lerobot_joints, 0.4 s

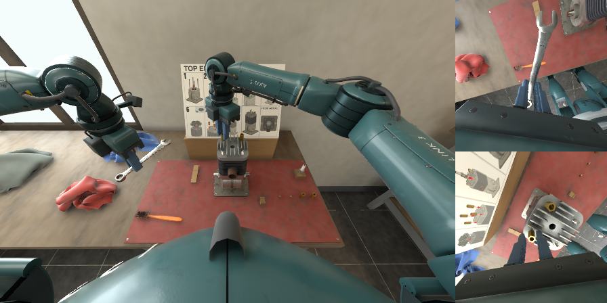R joints 91 5 -86 66 -91 95 -70, 521 16 256, 0 0 -100, -75 -66 1, 22. L joints 112 63 -102 126 -78 90 32, 358 240 289, 1 1 -100, -51 -86 -1, 12. Torso joints 448. Base. Head 0 46. Camera 110 0 591, 70 0 -72, 0 -100 0
{"right_j1.pos": 90.5, "right_j2.pos": 5.0, "right_j3.pos": -85.5, "right_j4.pos": 66.1, "right_j5.pos": -91.2, "right_j6.pos": 94.6, "right_j7.pos": -70.5, "right_grip.pos": 20, "left_j1.pos": 111.6, "left_j2.pos": 62.6, "left_j3.pos": -102.1, "left_j4.pos": 126.2, "left_j5.pos": -78.5, "left_j6.pos": 90.1, "left_j7.pos": 31.6, "left_grip.pos": 11, "t1.pos": 448.4, "forward.pos": 0.0, "left.pos": 0.0, "turn_left.pos": 0.0, "pan.pos": -0.1, "tilt.pos": 45.9}

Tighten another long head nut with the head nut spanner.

{"right_j1.pos": 90.8, "right_j2.pos": 5.0, "right_j3.pos": -86.0, "right_j4.pos": 66.4, "right_j5.pos": -91.1, "right_j6.pos": 94.3, "right_j7.pos": -119.7, "right_grip.pos": 20, "left_j1.pos": 111.6, "left_j2.pos": 62.6, "left_j3.pos": -102.1, "left_j4.pos": 126.2, "left_j5.pos": -78.5, "left_j6.pos": 90.1, "left_j7.pos": 31.6, "left_grip.pos": 0, "t1.pos": 448.4, "forward.pos": 0.1, "left.pos": 0.0, "turn_left.pos": 0.0, "pan.pos": -0.1, "tilt.pos": 45.9}
